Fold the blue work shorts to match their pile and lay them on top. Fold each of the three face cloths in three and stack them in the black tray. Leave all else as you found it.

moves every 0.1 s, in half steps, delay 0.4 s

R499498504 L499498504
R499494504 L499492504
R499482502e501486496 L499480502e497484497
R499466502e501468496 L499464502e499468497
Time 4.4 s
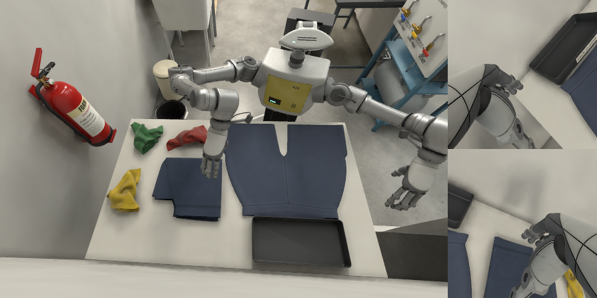C561 R491674333500600500461500408104t509490633i525612635m507613635r489613631e452654422 L641682307500600500539500592104t509510633i525388635m506387635r489387631e707688370

R499450504e501454496 L499450504e499454497
R499442504e503450497 L499442504e497448497
R499444504e503452497 L499442504e496450494
R499450502e503454497 L499448502e497454497
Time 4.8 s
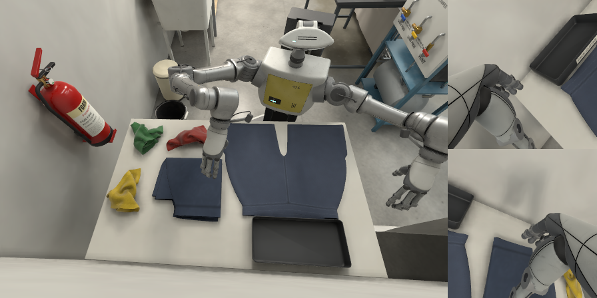C561 R491671333500600500461500408104t509490633i525612635m507613635r489613631e452653422 L641679307500600500539500592104t509510633i525388635m506387635r489387631e707687369

R499454502e501458496 L499454502e497458497
R499452502e501458496 L499454502e499456497
R499454504e501458498 L499454504e499458497
R499460504e501460498 L501458504e499462497
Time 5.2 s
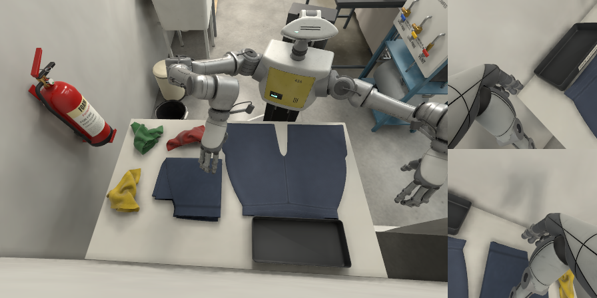C561 R491659333500600500461500408104t509490633i525612635m507613635r489613631e452641421 L641667307500600500539500592104t509510633i525388635m506387635r489387631e707674369

R499470504e496466499 L499470504e500470500
L499486502
hold
hold
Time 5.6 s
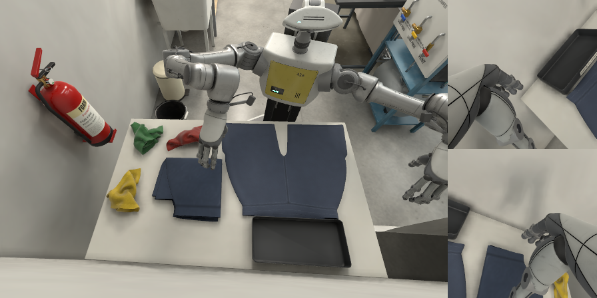C561 R491650333500600500461500408104t509490633i525612635m507613635r489613631e452632422 L641658307500600500539500592104t509510633i525388635m506387635r489387631e707665369

hold
hold
B499501500
B492507500
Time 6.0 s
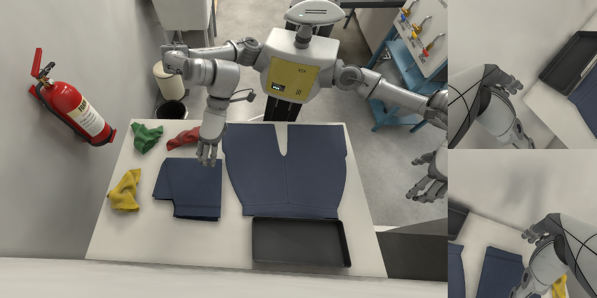C561 R491649333500600500461500408104t509490633i525612635m507613635r489613631e451629422 L641657307500600500539500592104t509510633i525388635m506387635r489387631e707663370

B481517500
B469527500
B461535500
B457538501
B459537500
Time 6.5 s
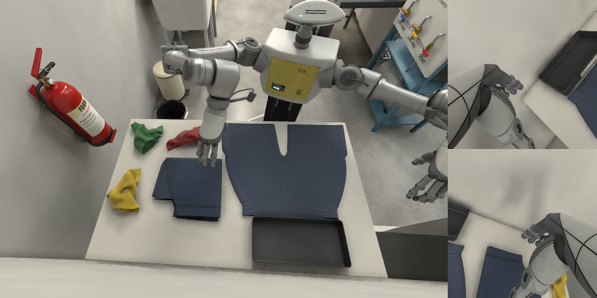C561 R492649334500600501461501408104t509490633i525612635m507613635r489613631e455629424 L643657308500600501539499592104t509510633i525388635m506387635r489387631e711663372

B466530500
B477520500
B489509501
hold
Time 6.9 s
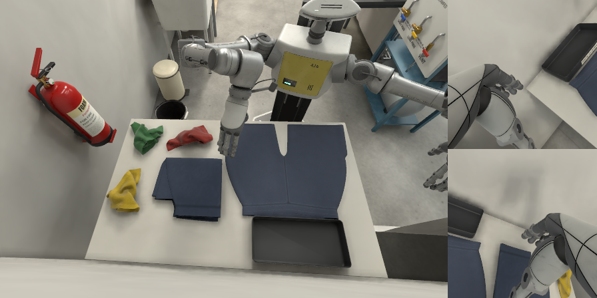C561 R513648344500600500461500408104t509490633i525612635m507613635r489613631e475629433 L664657318500600500539500592104t509510633i525388635m506387635r489387631e731663381

hold
hold
hold
hold
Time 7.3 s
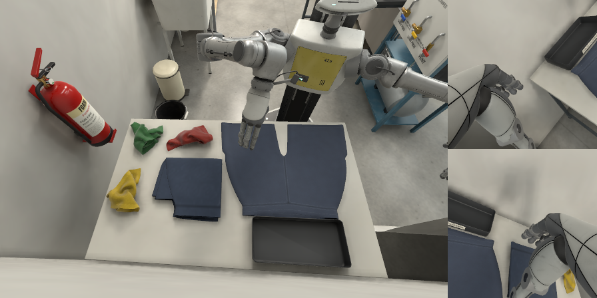C561 R523648348500600500461500408104t509490633i525612635m507613635r489613631e483630436 L673657322500600500539500592104t509510633i525388635m506387635r489387631e738663384

hold
hold
hold
hold
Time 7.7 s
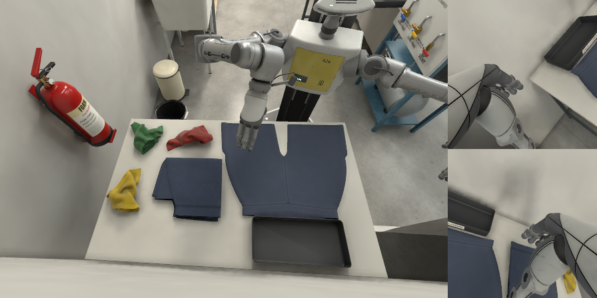C561 R522648348500600500461500408104t509490633i525612635m507613635r489613631e483629436 L673657322500600500539500592104t509510633i525388635m506387635r489387631e738663385

hold
R501498504
R505500504499500496500
R511504506499502489500
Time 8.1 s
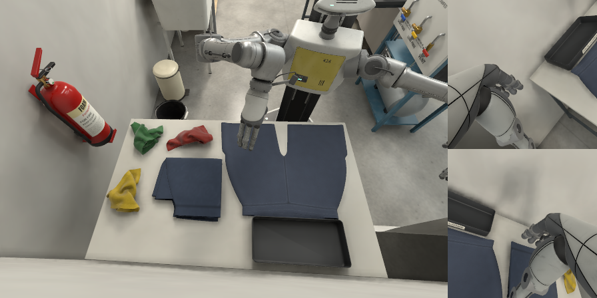C561 R522649348500600500461500408104t509490633i525612635m507613635r489613631e483629436 L673657322500600500539500592104t509510633i525388635m506387635r489387631e738663385

R522508509500502481500e496508501
R532510512500504473500e492508506
R543510518501506463500e489512507
R552510523504508455500e487516508
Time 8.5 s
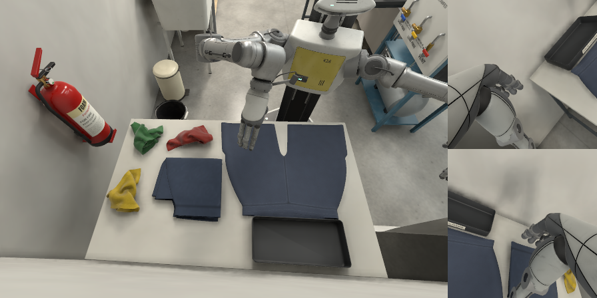C561 R523649348502600500461501408104t509490633i525612635m507613635r489613631e482630436 L673657322500600500539500592104t509510633i525388635m506387635r489387631e738663385

R560508528506510447500e486518510
R566502531511514439500e484522512
R571492535516518430500e484524512
R571482540523522421500e480526517
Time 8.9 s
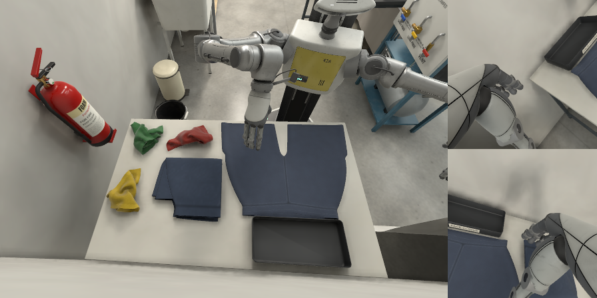C561 R532651350522597501459510409104t509490633i525612635m507613635r489613631e480632438 L673657322500600500539500592104t509510633i525388635m506387635r489387631e738663385

R570470543531528416500e479528519
R562458543541532410500e479530519
R550442539549536405500e478532522
R536432532561538402500e477532526
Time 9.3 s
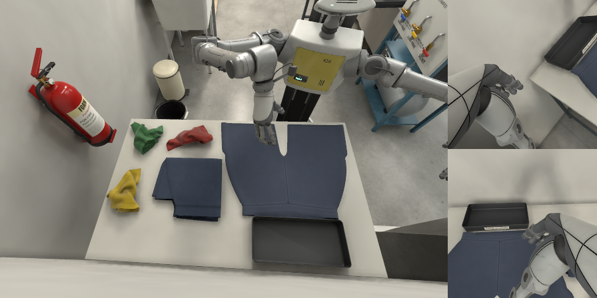C561 R545651356556583503459531414104t509490633i525612635m507613635r489613631e478635440 L673657322500600500539500592104t509510633i525388635m506387635r489387631e738663385

R518424523572540399500e476534528
R501422511584540397500e479532527
R482422498592540395500e478536531
R466424483599536393500e481534527
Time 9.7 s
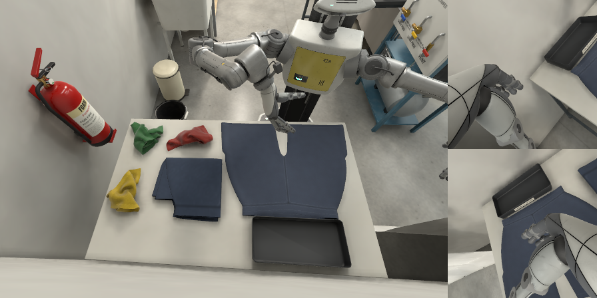C561 R561639364597526500479578442104t509490633i525612635m507613635r489613631e472641447 L673657322500600500539500592104t509510633i525388635m506387635r489387631e738663385

R454428466602534392500e485532520
R451432449604530392500e491526510
R457442436603528394500e496520499
R471454426602526396500e506510481
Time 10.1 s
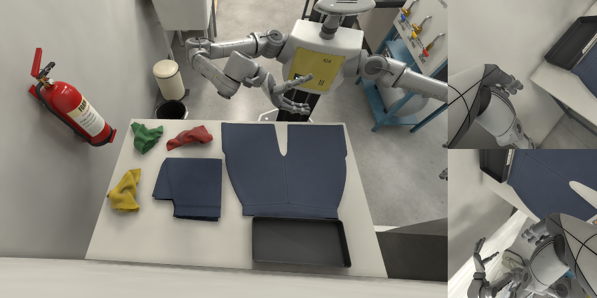C561 R560621364588466468535594495104t509490633i525612635m507613635r489613631e468646453 L673657322500600500539500592104t509510633i525388635m506387635r489387631e738663385

R489476423599526406500e513508466
R508502429598524418500e518504457
R529528442595520432500
R546554460594516444500e527496450
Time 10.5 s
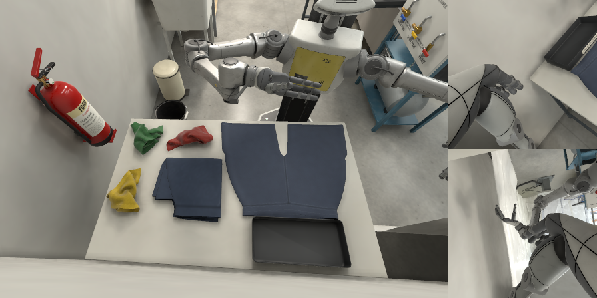C561 R550608350544457421589532532104t509490633i525612635m506613635r489613631e467649453 L673657322500600500539500592104t509510633i525388635m506387635r489387631e738663385

R557574480594516455500e525498454
R565590502593514465500e527494456
R570598523592512475500e529490457
R570602543589510484500e527488460
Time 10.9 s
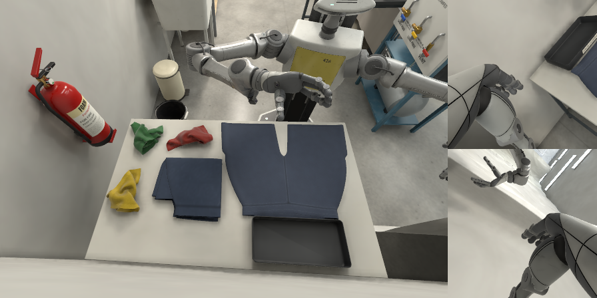C561 R552612335518505402592463515104t509490633i525612635m506613635r489613631e471648445 L673657322500600500539500592104t509510633i525388635m506387635r489387631e738663385

R567598561584508493500e529486463
R557592571576508499500e527484469
R548584578568506505500e524488472
R539574582562504509500e523488474
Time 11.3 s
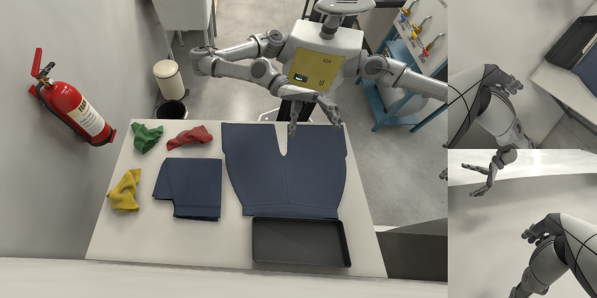C561 R565633336517560422580445475104t509490633i525612635m507613635r489613631e476646436 L673657322500600500539500592104t509510633i525388635m506387635r489387631e738663385

R529562581555504511500e522490476
R522550574546504513500e519492479
R515538566537502514500e516494482
R510530556530500512500e516494484
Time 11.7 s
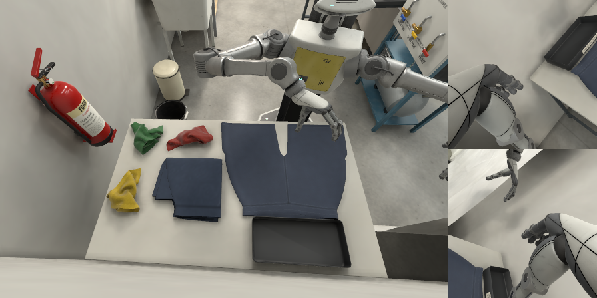C561 R576653352513591462578466447104t509490633i525612635m507613635r489613631e481644431 L673657322500600500539500592104t509510633i525388635m506387635r489387631e738663385

R504520541522500509500e510498488
R502512528515502507500e507498492
R499506516
hold
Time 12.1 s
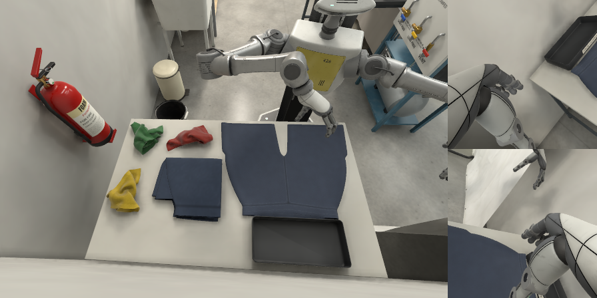C561 R580664368504600491578491439104t509490633i525612635m506613635r489613631e484642428 L673657322500600500539500592104t509510633i525388635m506387635r489387631e738663385

R499498504
hold
hold
R499498502
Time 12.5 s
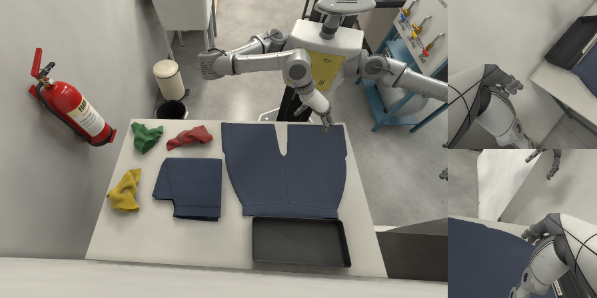C561 R580667373500600500578500437104t509490633i525612635m506613635r489613631e485642427 L673657322500600500539500592104t509510633i525388635m506387635r489387631e738663385

hold
R499496504
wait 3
R516504509500494500500t500503501i500497501m500497500r500497500 L484502497500508500500t500497501i500503501m500503500r500503500
R536512518500490500500t501506501i500494501m500493500r500493500 L469508492500516500500t501494501i500507501m500507500r500507500
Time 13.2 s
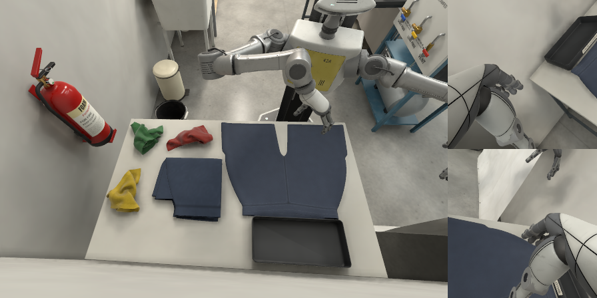C561 R580666373500600500578500437104t509490633i525612635m506613635r489613631e485642427 L673657322500600500539500592104t509510633i525388635m506387635r489387631e738663385

R559520525500486500500t501509500i500491500m500491500r500491500 L451518482500524500500t501491500i500509500m500509500r500509500
R571526529500482500500t502510500i500490499m500490500r500490500 L440524479500528500500t502490500i500510499m500510500r500510500
R581532534500480500500t502509500i500491499m500490500r500490500 L432528476500534500500t502491499i500509499m500510500r500510500
R585536538500480500500t502510500i500491500m500489500r500490500 L426532476497536501500t502491500i500509500m500511500r500511500
R583536537501480498500t502510500i500490500m500489500r500490500 L426538476497536501500t502490500i500510500m500511500r500511500
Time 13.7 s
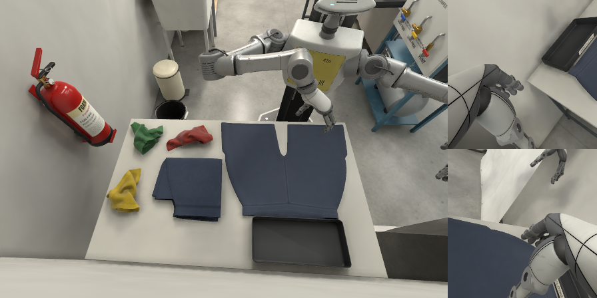C561 R585668375500600500581500441096t509495634i525607636m506608635r489608631e488642424 L669658321500600500545500589096t509505634i525394636m506393635r489392631e735664381

R579538536501480498500t502510500i500490500m500489500r500489500 L428542477497536501500t502490500i500510500m500511500r500511500
R573540534501480498500t502510500i500490500m500489500r500489500 L430542477500534500500t502489500i500511500m500510500r500510500
R567540532498482499500t500504500i500497500m500499500r500494500 L431544478500532500500t501496500i500505500m500505500r500505500
R562542528498482499500t501518498i499490499m500495499r500496500 L433546479499532502500t500497500i500504500m500504500r500504500
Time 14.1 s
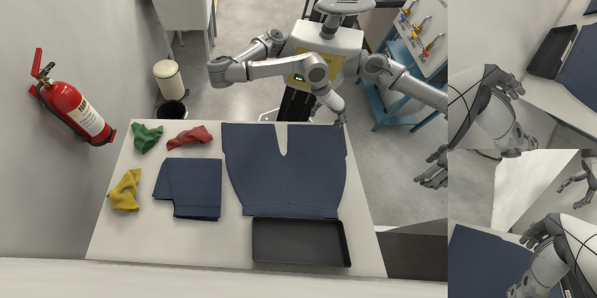C561 R602675381499600500588501453070t512508634i525594635m506594635r489595631e498645414 L655665315500600500565500576070t512493634i525406635m506406635r489406631e726670372

R560542530501484498500t500499500i500498500m500497500 L435548481499532502500t500498500r500502500
R554544528501484498500t500499500i500499500m500497500 L438550482497530501500t500491499i500506499m500503499
R546544525501486498500t499495501 L438550484497528501500t500500501i500501500m500501500
R543546524498486499500 L440554485500528500500t500498500i500501500m500501500
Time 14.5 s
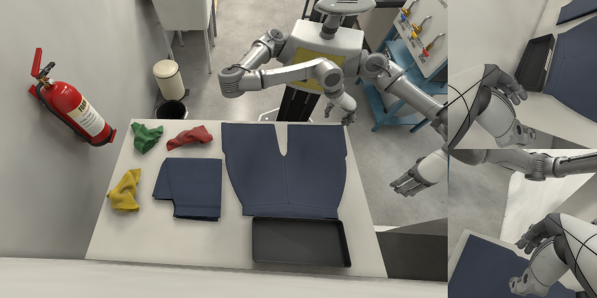C561 R617683387499600500594501465051t513518634i525584635m506585635r489583631e508650406 L641674310501600501581499558049t513482634i525417635m506417635r489416631e716677364

R539546523500488500500 L442556486500526500500t500502501i500498501m500499501
R535548522500488500500 L444560486497526501500m500499500
R531550520501488498500 L445564487497526501500t500501500i500499500
R527552519499490497500 L447568489500526500500
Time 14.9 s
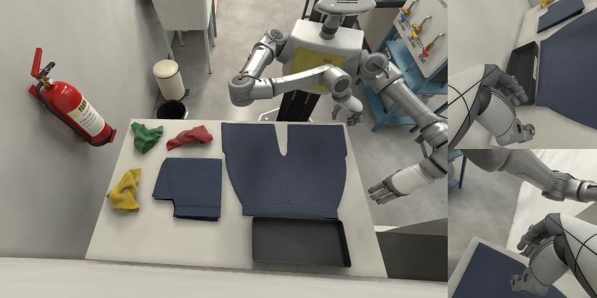C561 R628693392500600501597500475045t514520634i524581635m506581635r489582631e517656401 L628685306500600500592500539043t514479634i525421635m506420635r489418631e706683360

R526552519498490499500 L449570490500524500500
R520552517500492500500 L452570491500522500500
R517548514500492500500 L458566493497518501500
R511540512 L468552496497514501500
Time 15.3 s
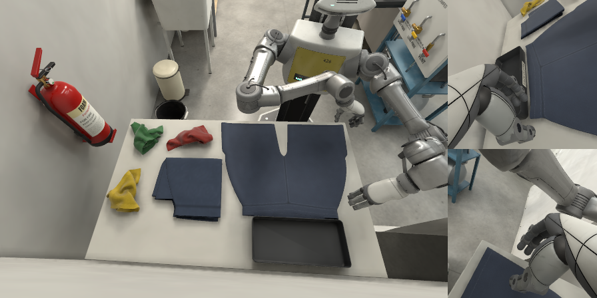C561 R635703396500600501599500484045t514520634i524581635m506581635r489582631e523663398 L617698302500600500598500521044t514479634i525419635m506419635r489418631e696689357

R507528511 L477540499498512499500
R502514507500498500500 L487520500
hold
hold
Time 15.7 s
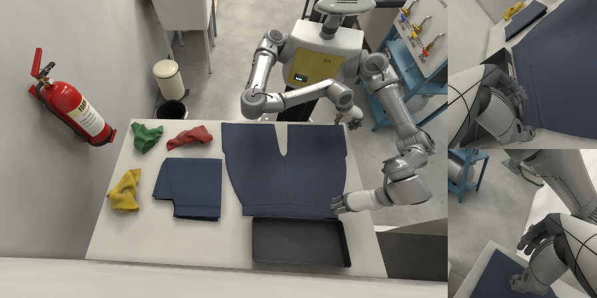C561 R639714399499600500599501490045t514520634i524581635m506581635r489582631e527671397 L607712300500600500600500507045t514480634i525419635m506419635r489418631e688695356

hold
R499498502 L499498502
hold
L499496504
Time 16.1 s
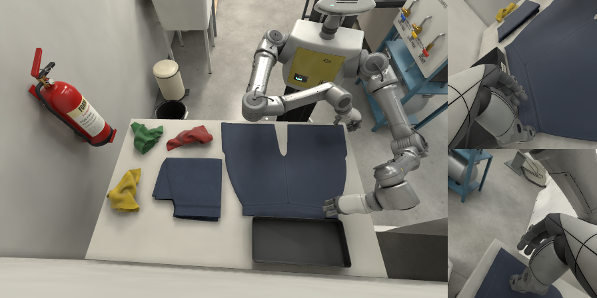C561 R640716399499600500600501491045t514520634i524581635m506581635r489582631e527672397 L605716299500600500600500502045t514480634i525419635m506419635r489418631e687696356

hold
hold
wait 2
Le510478495
L497496503e523454493
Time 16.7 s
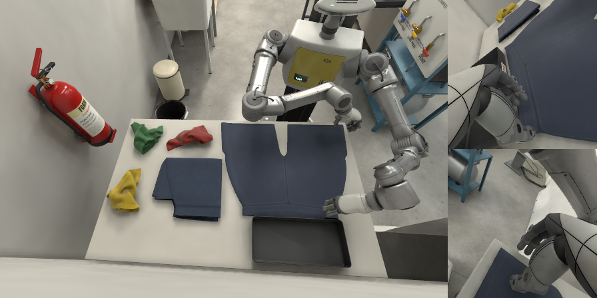C561 R640716399499600500600501491045t514520634i524581635m506581635r489582631e527672397 L605716299500600500600500503045t514480634i525419635m506419635r489418631e687696356

Le530438493
Le527434494
L501498503e525434495
Le516436495
hold
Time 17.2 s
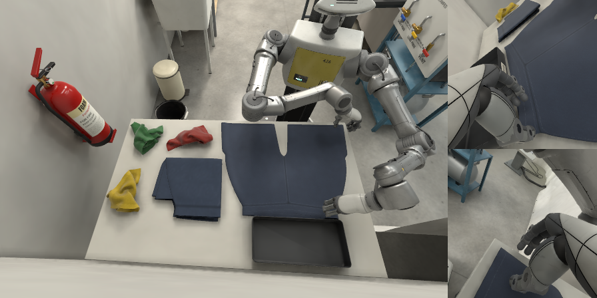C561 R640716399499600500600501491045t514520634i524581635m506581635r489582631e527672397 L605716299501600500600499503045t514480634i525419635m506419635r489418631e689692355

hold
hold
R499500502
R499502502 L499500502
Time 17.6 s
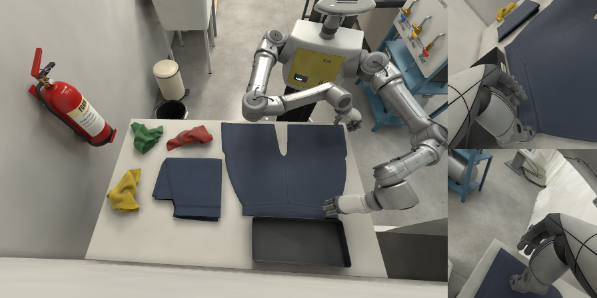C561 R640716399499600500600501491045t514520634i524581635m506581635r489582631e527672397 L605716299501600500600499503045t514480634i525419635m506419635r489418631e695676354

R499508504 L499506504
R499512504 L497512503
R499516502 L497516503
R499520502 L497518503
R499522504 L496520505
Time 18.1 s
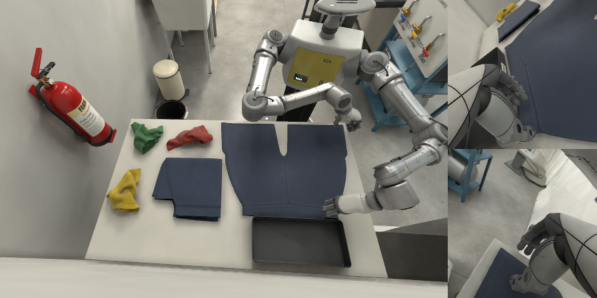C561 R640717399499600500600501491045t514520634i524581635m506581635r489582631e527672397 L605716299500600500600500503045t514480634i525419635m506419635r489418631e696677354

R499520504 L496520505
R499518504 L496518505
R499514502 L497514503
R499510502 L499510504
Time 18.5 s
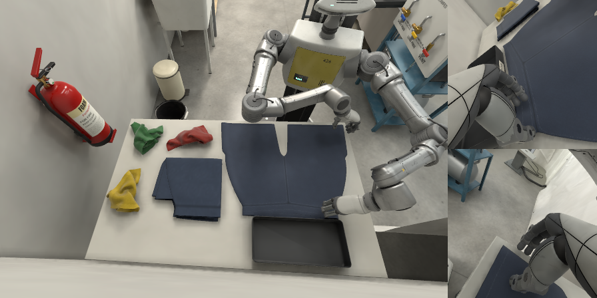C561 R640721399499600500600501491045t514520634i524581635m506581635r489582631e527676398 L605720300500600500600500503045t514480634i525419635m506419635r489418631e695679355

Le498500499
hold
hold
hold
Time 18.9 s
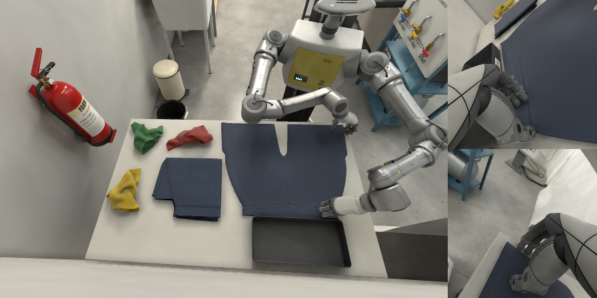C561 R640724399499600500600501491045t514520634i524581635m506581635r489582631e527678398 L604724300500600500600500503045t514480634i525419635m506419635r489418631e695681355

R499502502 L499500502
R501504503 L499502502
R501506503 L499504504
L499506504
R499504502t500502499
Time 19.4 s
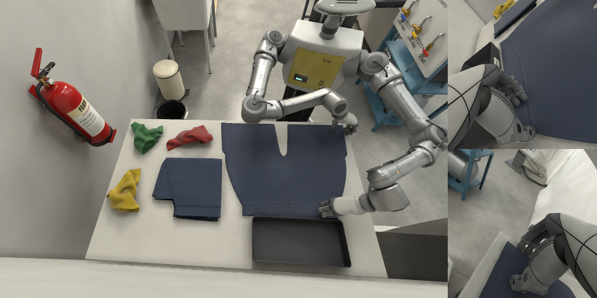C561 R640725399499600500600501491045t514520634i524581635m506581635r489582631e527679398 L604725300500600500600500503045t514480634i525419635m506419635r489418631e696681355

L499504502
hold
R499504502r500499500 Lm500500501
Rt501510499i500495500m500497500r500495500 L499504502500500500500t500498500i500501501m500501501r500502500
